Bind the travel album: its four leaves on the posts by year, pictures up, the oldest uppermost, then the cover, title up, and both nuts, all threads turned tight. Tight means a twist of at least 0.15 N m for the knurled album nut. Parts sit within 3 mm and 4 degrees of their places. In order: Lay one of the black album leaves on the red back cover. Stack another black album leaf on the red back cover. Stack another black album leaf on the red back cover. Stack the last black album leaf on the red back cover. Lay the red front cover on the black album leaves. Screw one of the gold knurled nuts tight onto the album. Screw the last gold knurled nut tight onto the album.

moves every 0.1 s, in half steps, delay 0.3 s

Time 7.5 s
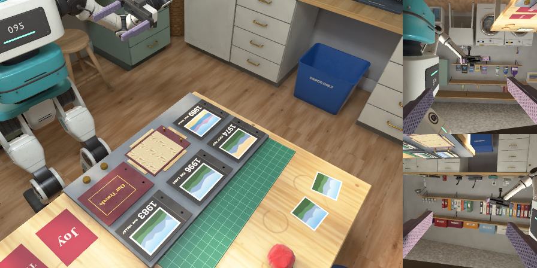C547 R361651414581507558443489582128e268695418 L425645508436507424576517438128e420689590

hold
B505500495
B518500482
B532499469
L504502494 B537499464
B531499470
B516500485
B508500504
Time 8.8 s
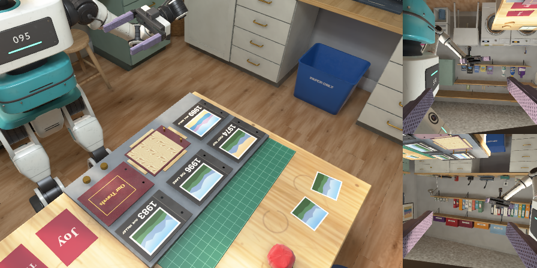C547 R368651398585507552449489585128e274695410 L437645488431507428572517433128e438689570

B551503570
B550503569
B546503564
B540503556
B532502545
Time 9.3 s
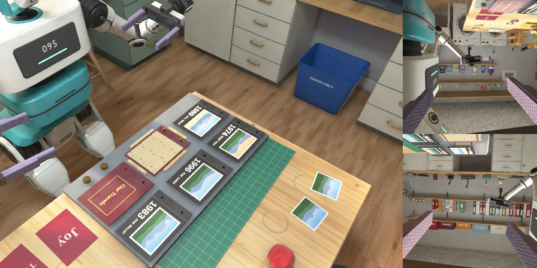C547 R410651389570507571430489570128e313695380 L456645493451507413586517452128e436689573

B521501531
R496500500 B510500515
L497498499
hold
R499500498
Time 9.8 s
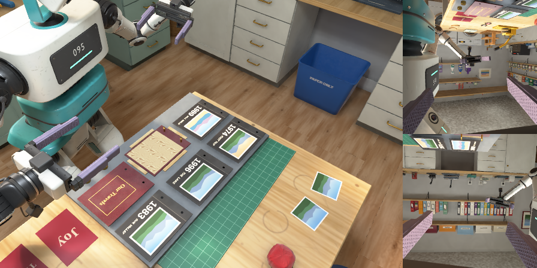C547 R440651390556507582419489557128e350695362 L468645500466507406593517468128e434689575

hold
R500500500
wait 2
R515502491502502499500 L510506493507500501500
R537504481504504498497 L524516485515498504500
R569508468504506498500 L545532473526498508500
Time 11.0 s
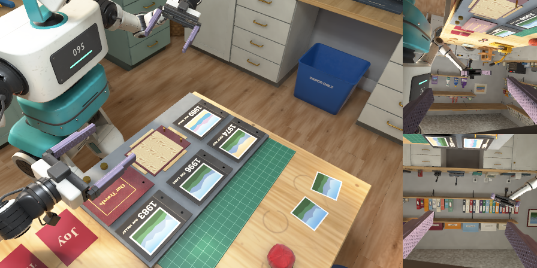C547 R453653384559504580420488560123e359694358 L476652494466522409592527473128e442680580

R568514504495502504500 L542536456524490504500
R569514506495502504500 L543534454524490504500e557512456
R583520512493502508500 L547542434529488504500e574552417
R600528522488500512496 L549552411536486506500e587546393
R607534532481498516500 L546556395540482506500e587520387
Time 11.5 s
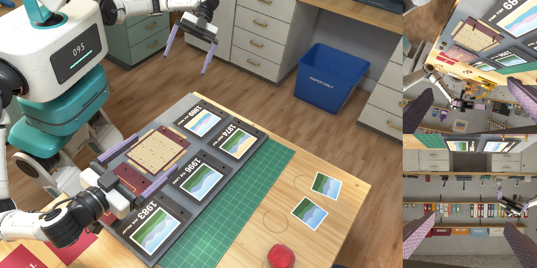C547 R478657381561508579422486561120e378690354 L491665480469548418591540489128e459658582

R604538538476498515493 L537558390542480505500e578502382
R597542539471498518500 L521556389543480502500e567492379
R591550539467498520500 L507556387542478500500e556488373
R586560537459498521500 L492558387544474500500
R580570529451498523495 L476560392547472498497
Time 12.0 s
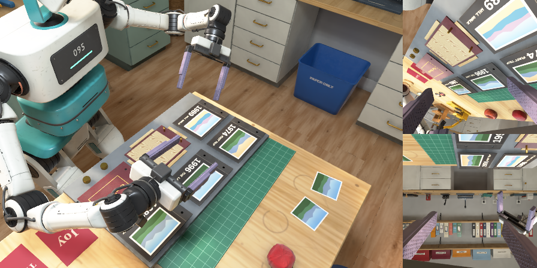C547 R504665388557525578422486561113e400682354 L503679457475571434588545515128e481667555

R569578510443500524500 L462558403548468495500
R557586489435502526497 L451556417549466493500
R538582467435502526500 L448548440546468490500
R519572451440504523500 L453540460539472489500e487466400
R505558449452504520500 L466530478529478491500e490464436
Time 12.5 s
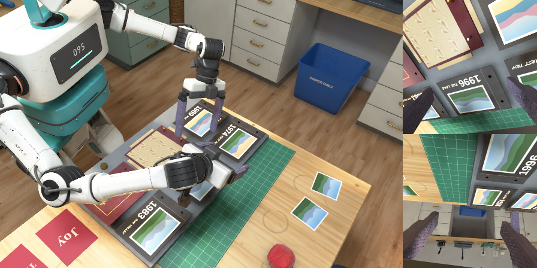C547 R524680396547559565422493562108e425664362 L501693430485591462581533549128e492661518

R500544456465504514500 L475520489519486493500e493468457
R497528470477504508500 L485512496512492497500e495480476
R497516484487502506500 L492508497505496497500
R497508495 L496504500502498499500
R499502498498500501500
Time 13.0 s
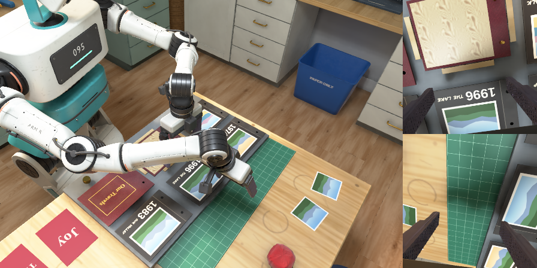C547 R531700385531592522423510563105e436651373 L489704418499600497565503576125e489653493

hold
hold
R502510504 L501510502
R503522507 L502524504500498500500
R504538509500498500500 L503538505
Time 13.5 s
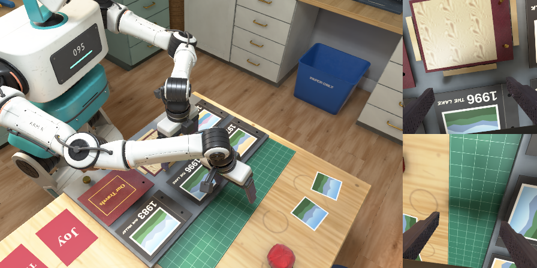C547 R531703383528594517423512563105e437650374 L488705418500600500564500577125e489652492

R503544507 L504542505
R503538505 L502538504
R501528502 L501530502
R500520500 L500520500
R500514500 L500512500
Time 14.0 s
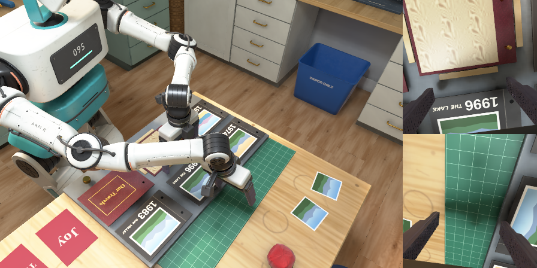C547 R531709384528594517423512562105e437653376 L489711419500600500563500578125e489655493

R499506503 L504506498
R494502505 L506502495
R490500507501500502500 L510500493499500498500
R487500510502500504500 L510500493497500497500
R489500510 L510498493
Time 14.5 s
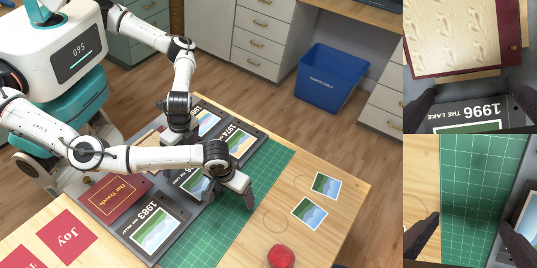C547 R531715385528594517423512562105e437655377 L489718419500600500563500578125e488658494

R492498510503498503500 L510494493
R492490510 L510484493
R492480510 L508474494
R492474510 L509468496
R493472510 L511466495
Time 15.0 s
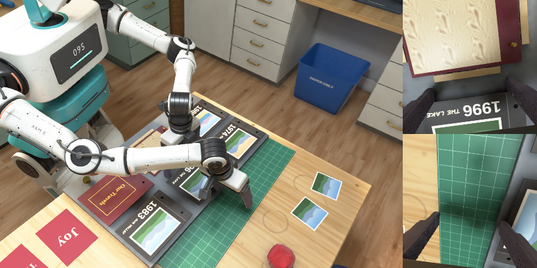C547 R530714385529594516423513563103e436656375 L490718418500600500563500577125e488657493

R493478510 L510472493
R493486510 L508480494
hold
hold
hold
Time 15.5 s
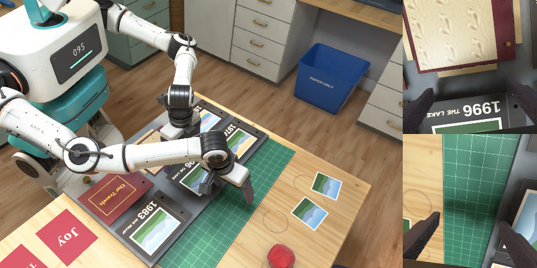C547 R530707385529594517423513563103e436653374 L490711418500600500563500577125e489654493

R476502520e489522490 L493496503
R456502529 L472496515
R436502538 L452498525
R421504548 L438498533e512494530
R412506554 L430500539e511492528
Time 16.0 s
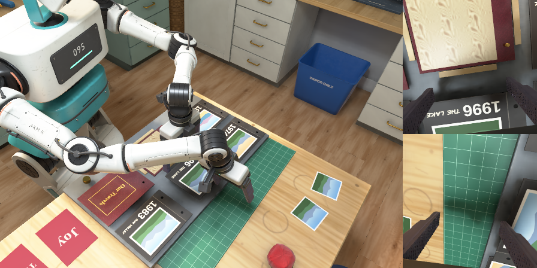C547 R529707386529594517423513562103e435654373 L489710419500600500563500578125e489654493

R411504555 L428498540e507500525
R410504553 L425498539e507486515
R410504553 L425498539e507482510
R413504551 L432498538e503494505
R421506548 L436500534e498508501
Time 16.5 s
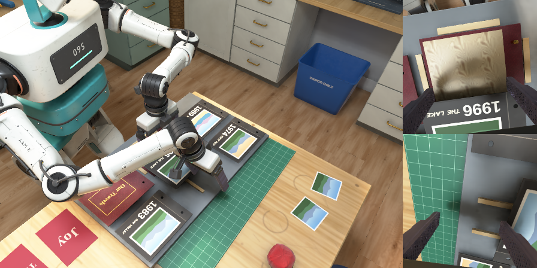C547 R511707396530594516423514563103e423666361 L470710429501600499563500577125e491655500

R437506540 L455500525
R454504530 L472498515
R473502519 L489498505
hold
hold
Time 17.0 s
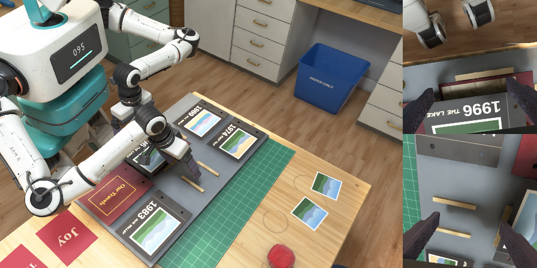C547 R492707406530594516423513563104e414672356 L452711439501600499563500577125e492654502

hold
R499504518 L517498503
R508504527 L524498513498498496500
R514506535 L529498520
R514506535 L531500519
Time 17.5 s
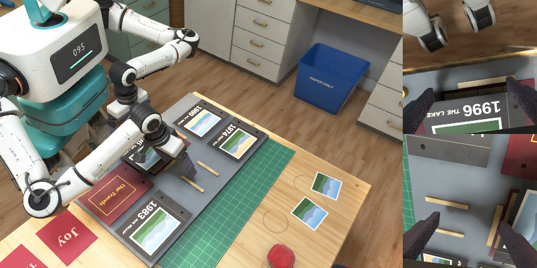C547 R489707408529594517423512563104e413672356 L448711441500600500563500577125e491655501

R510506531 L526502514
R505508524 L521504508
R499512516 L516506501
R497512512 L512508497
R493514510 L508512494
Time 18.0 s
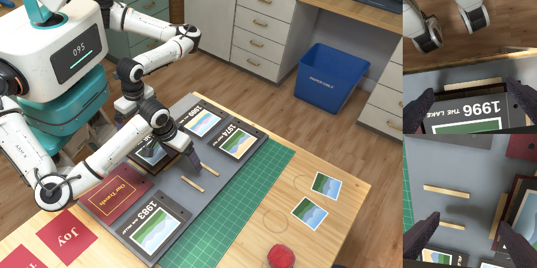C547 R494708414529594517423512563103e418672361 L453711446500600500563500577125e493655509

R492516510 L508512494
L508506494
R493504510
hold
hold
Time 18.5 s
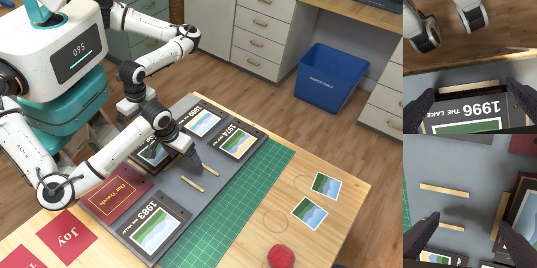C547 R494711415529594517423512563104e418673361 L454714447500600500563500577125e493656511

R493502510502496504500 L507500492497496497500
R493504510
R493510508 L509504491
R493514508 L510510493
R493516508 L508512494
R493514510 L508510494
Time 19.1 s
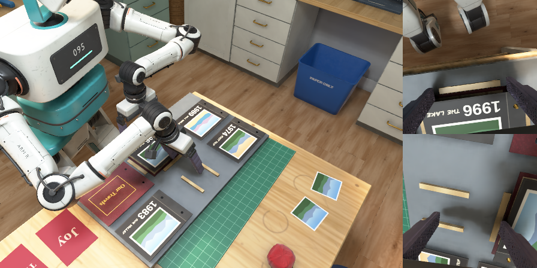C547 R495712415529594517422513562104e418673362 L454715447500600500563500578125e493656511

R499510503 L504506498499498498500
R504506500501498502500 L500500500500498500500
R507504497500498500500 L497500503
R508504494 L497500503
hold
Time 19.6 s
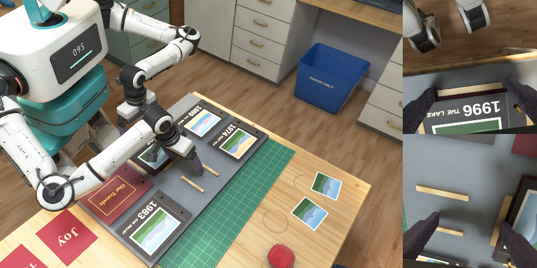C547 R495715415528594517422512562105e418674362 L454717447500600500562500578125e492658511

hold
hold
R504478498 L500476500
R505454497497500497500e512486503 L502454504500502500497
R504448498492490497500 L515452517499512498500
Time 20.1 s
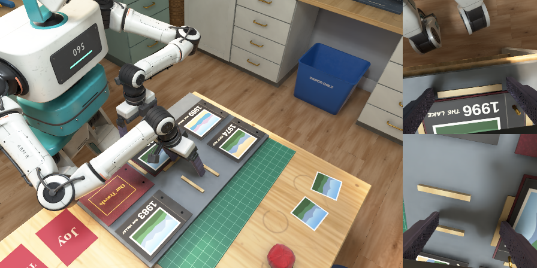C547 R496715414527595518422511561105e418674362 L453717448500600500562500579125e492658511

R505460497486480498500 L532462536499524498500
R510474498480468494500 L554474554493536494500
R513482499474460492500 L573482563487544486496
R514484498472456491500 L584484562488546479500
R514482498472458491500 L588484556490546474500
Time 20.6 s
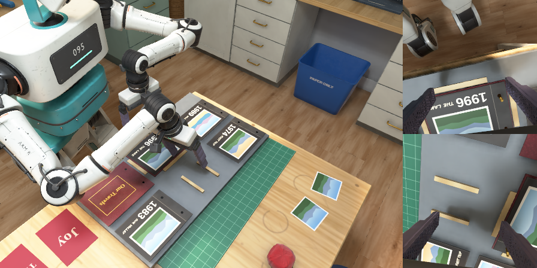C547 R497705414528595514416517552105e422669362 L458707453501600498572500570122e494653516

R510484502473458490500 L589486554494546472500
R504484509472458491500 L591486553499546470495
R494488516470456496500 L592488552508548474500
R485494525469454504500 L591494555518550481497
R473504537466450513500 L590502557523554494500
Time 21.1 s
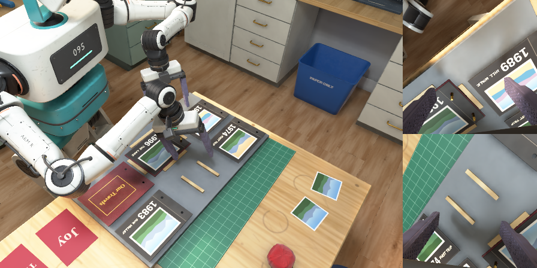C547 R500701414533594501406533508105e426662363 L481703469519597484593487534113e490647549

R460508552465448520500e540452539 L586510557528558507497
R448514564465446525500e544432548 L585516555528562518500
R445516572467446529500e548422566 L583516550525562526500
R452514573471450527500e544424576 L575512538519558522500
R464510565475456523500e536446578 L567510526512550516497
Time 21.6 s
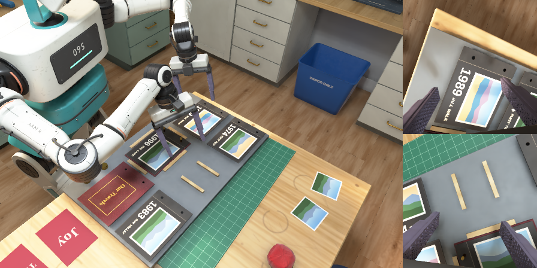C547 R493700424528595486412519455105e434653369 L505703484518598492596481481107e482643564

R477504546483468515500e521470561 L551504514506536508500
R487500530491482509500e511480539 L532502507501524502500
R493500514498492505500 L514500502e500494500
hold
hold
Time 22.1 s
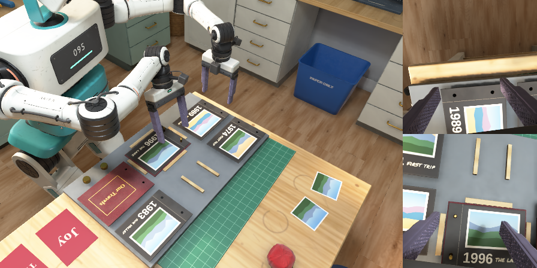C547 R483703440517594471436489424105e444636388 L523706492499600500580501440104e486643558

hold
R503510501 L502510499
R503522501 L502522499
R502534499 L501536497
R502538499 L499540498
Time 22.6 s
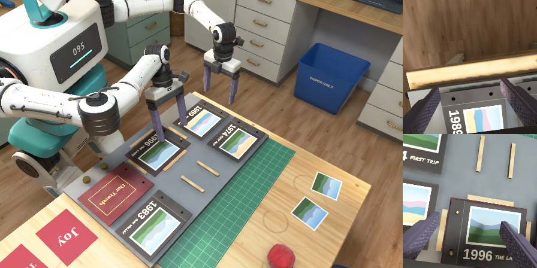C547 R482703441516594472438488423105e444635390 L524706492500600500578500438104e486642557

R501536502 L500536500
R499528503 L500528500
R500518500 L500520500
R500514500 L500514500
R501508502 L498506496
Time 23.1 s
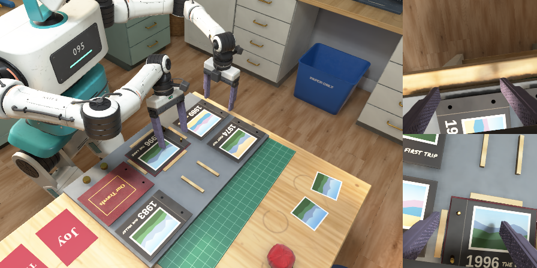C547 R483712441516595472438488423105e445639391 L524715492500600500578500438104e486645557

R505502506 L496502495
R509500509501500497500 L492500493498502501500
R508498512503500497500 L491500491497502503500
R508496512 L491498491
R507494510 L492494493
